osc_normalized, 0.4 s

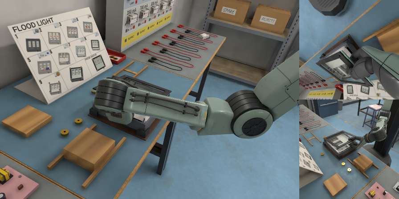R 613 145 113, 45 -89 -9, 1 11 -99, 0, tips 21 60 145, 31 77 149, 8 77 148, -13 51 67. Base. Camera 219 691 576, 42 -71 -57, -81 -58 13

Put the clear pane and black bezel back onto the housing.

[0.003, -0.003, -0.011, 0.014, 0.006, 0.001, 1.00, 0.000, 0.000, 0.000, 0.000, 0.000, 0.000, 0.000, 0.000, 0.000, 0.000, 0.000, 0.000, 0.000, 0.000, 0.000]
